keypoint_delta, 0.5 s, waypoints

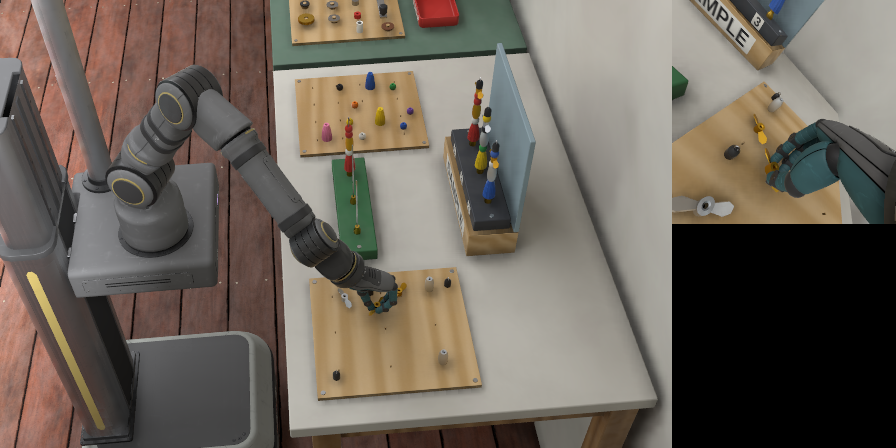R 40 1258 939, 0 100 0, 100 0 0, 4, tips 13 29 104, 20 49 105, 5 41 105. Base. Camera 1286, -2 74 67, 100 3 0

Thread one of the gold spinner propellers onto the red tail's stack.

R491397568504501501495501501t500503500i500499500m500498499 B500500500
